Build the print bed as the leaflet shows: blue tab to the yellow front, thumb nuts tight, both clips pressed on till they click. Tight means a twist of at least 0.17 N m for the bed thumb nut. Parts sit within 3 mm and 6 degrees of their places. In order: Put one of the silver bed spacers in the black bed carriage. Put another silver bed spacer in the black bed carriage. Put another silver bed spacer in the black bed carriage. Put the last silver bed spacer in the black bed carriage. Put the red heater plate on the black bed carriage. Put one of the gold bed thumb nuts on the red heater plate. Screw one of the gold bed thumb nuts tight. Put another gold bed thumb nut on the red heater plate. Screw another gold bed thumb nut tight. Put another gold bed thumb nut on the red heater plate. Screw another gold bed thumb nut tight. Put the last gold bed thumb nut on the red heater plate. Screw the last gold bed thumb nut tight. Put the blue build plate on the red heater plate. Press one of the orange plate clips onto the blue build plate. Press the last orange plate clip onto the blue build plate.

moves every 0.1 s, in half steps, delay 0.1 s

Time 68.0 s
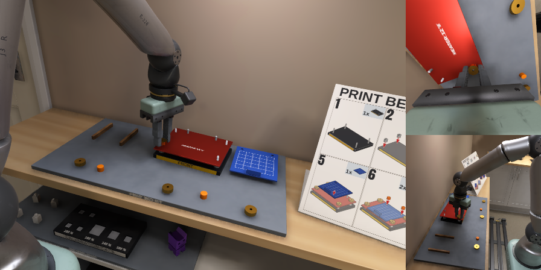C528 R480589403500600500426500433023e443481338

hold
hold
R499500498500500500500
hold
R500500497500492500511
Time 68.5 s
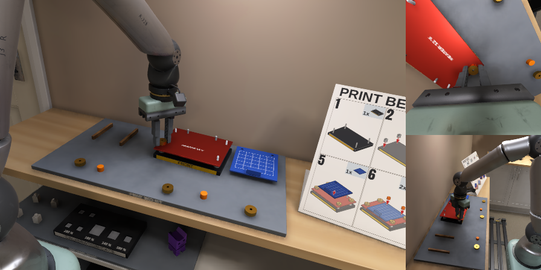C528 R480589403500600500419500441023e442481338

R502500499500452500500
R500500500500410500500
R498500501500394500500
R500500500500392500500
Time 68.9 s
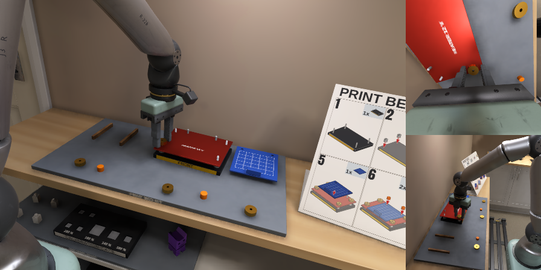C528 R480589403500600500463500407034e443481337

R500500500500390500500
R500500500500390500500
R500500500500390500500e513500494
R500500500500390500500
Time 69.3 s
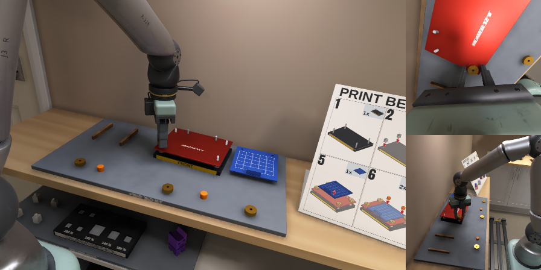C528 R480589403500600500545500410034e445481336

R500500500500390500500
R500500500500390500500
R500500500500392500500
R500500500500392500500
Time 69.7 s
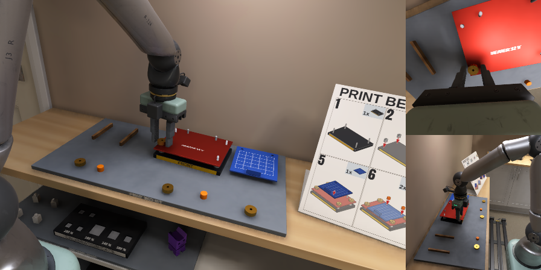C528 R480590403500600500596500473034e447481335

R500500500500390500500
R500500500500390500500e516502491
R500500500500390500500
R500500500500390500500
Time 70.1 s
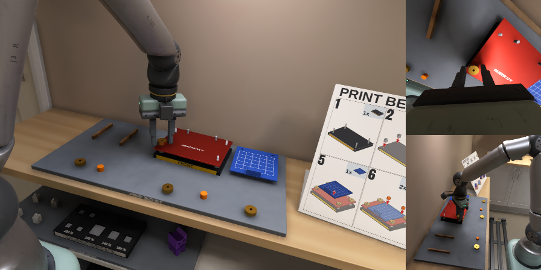C528 R480590403500600500584500554034e450481334

R498500501501392502500
R500500500501392502500
R502500499500390500500
R500500500502390499500
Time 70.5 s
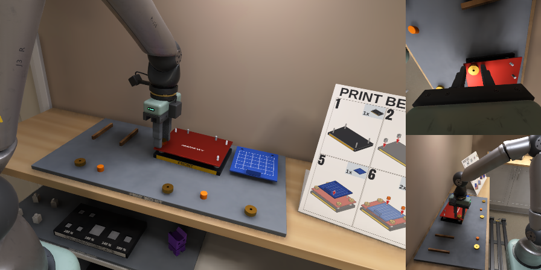C528 R480589403500600500517500599034e453482332

R500500500502390499500e524506487
R500500500500406500478
R500500500500484500500
R500500500500566500500
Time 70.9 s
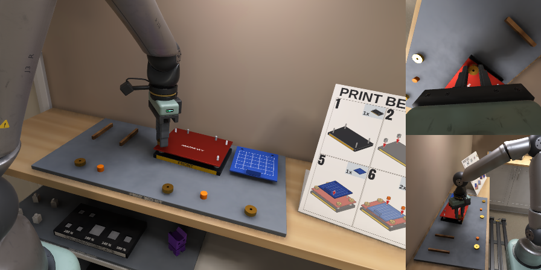C528 R480589403500600500464500593024e456482330

R500500500500604500500
R500500500500610500500
R500500500500610500500
R500500500500610500500
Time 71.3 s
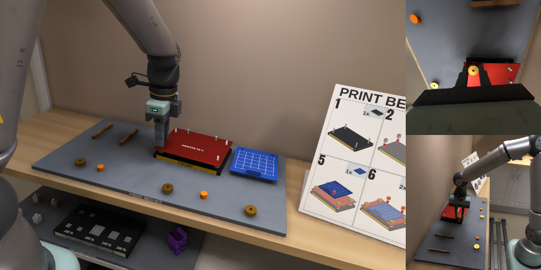C528 R480589403500600500543500590024e452481333

R500500500500610500500
R500500500498610501500
R500500500498610501500
R500500500500610500500
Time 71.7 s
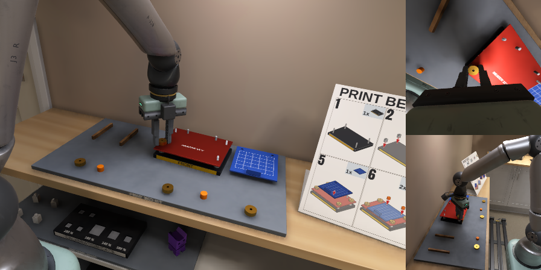C528 R480589403500600500596500529024e449481335

R500500500500610500500
R500500500500608500500
R500500500500608500500
R499500498500610500500e496500501
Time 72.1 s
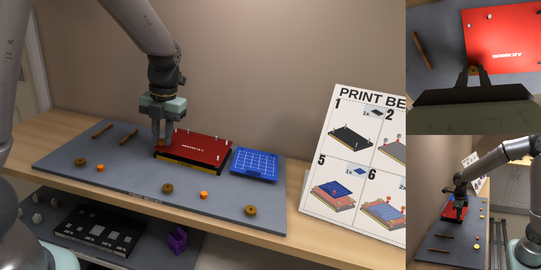C528 R480590403500600500586500448024e446481336

R499500498500610500500
R499500498498610501500
R500500500498610501500
R500500500500610500500
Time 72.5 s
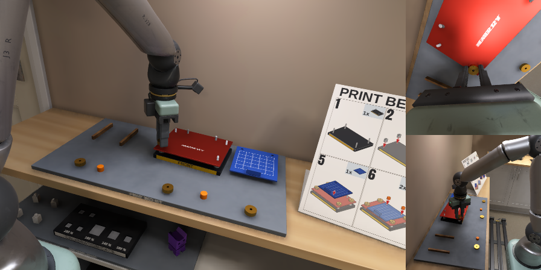C528 R480590403500600500519500402024e445481337

R500500500500610500500
R500500500500610500500
R500500500500610500500
R500500500498602501500
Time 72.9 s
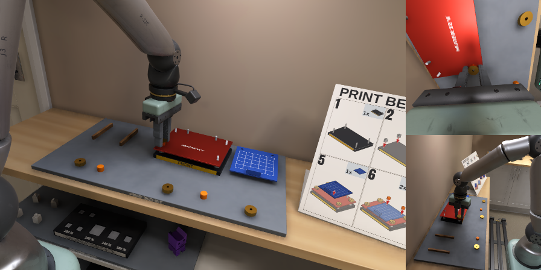C528 R480590403500600500439500421024e443480338

R500500500498562501500
R500500500500522500500
hold
hold
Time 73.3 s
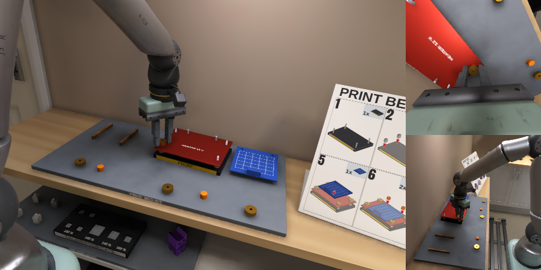C528 R480590403500600500419500441024e442480338

R500500500500452500510
R500500500500406500500
R500500500500392500500
R500500500500390500500e512500492
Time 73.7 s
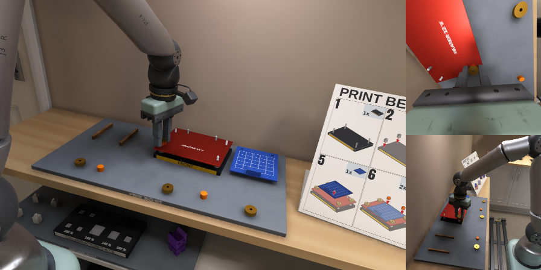C528 R480590403500600500463500407024e443480338

R500500500500390500500
R500500500500390500500
R500500500500390500500
R500500500500390500500
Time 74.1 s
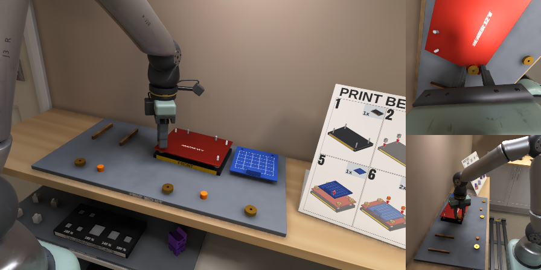C528 R480590403500600500545500410034e445481337

R500500500500390500500
R500500500500390500500
R500500500500392500500
R500500500501392502500e515502490
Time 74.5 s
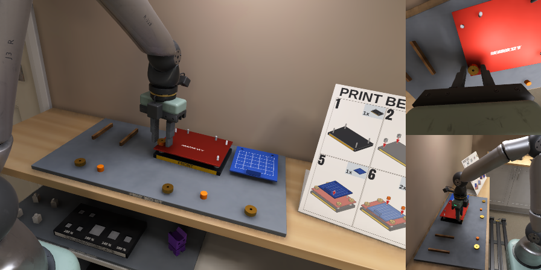C528 R480590403500600500596500473034e447481336

R500500500501390502500
R502500499500390500500
R498500501500390500500
R500500500500390500500
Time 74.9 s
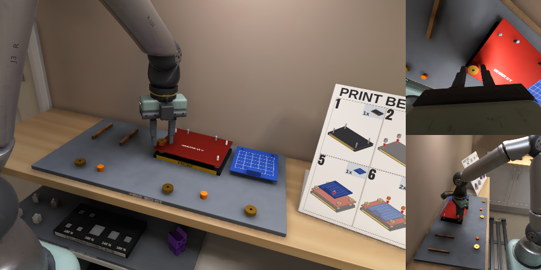C528 R480590403499600500584501554034e450481334

R500500500502390499500
R500500500503392500500e518502490
R500500500500392500500
R500500500500390500500
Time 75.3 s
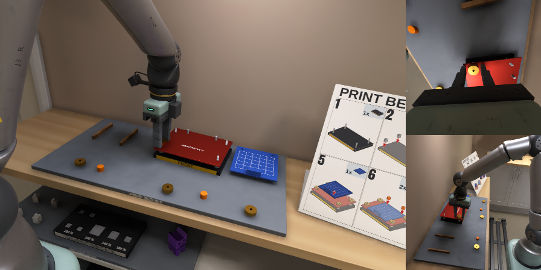C528 R480590403500600500517500599034e453482332

R498500501500390500500
R502500499500406500478
R500500500500484500500
R499500498500566500500
